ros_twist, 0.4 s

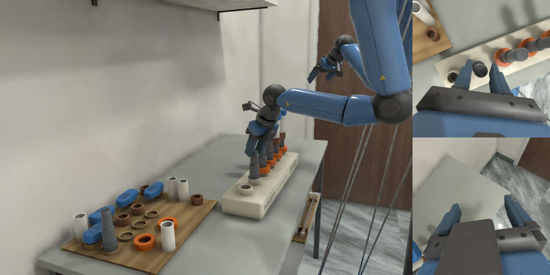R 489 -398 370, 65 -29 -71, -40 -91 0, 94. L 381 229 187, 44 -8 -89, -19 -98 0, 37. Base. Camera -314 1080 542, 71 -65 -27, -68 -73 -5

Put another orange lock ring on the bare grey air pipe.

right_twist: {linear: {x: 0.000, y: 0.000, z: 0.000}, angular: {x: 0.00, y: 0.00, z: 0.00}}
right_gripper: {position: 0.094}
left_twist: {linear: {x: 0.004, y: 0.059, z: 0.109}, angular: {x: -0.02, y: 0.01, z: 0.09}}
left_gripper: {position: 0.037}
cmd_vel: {linear: {x: 0.000, y: 0.000}, angular: {z: 0.000}}
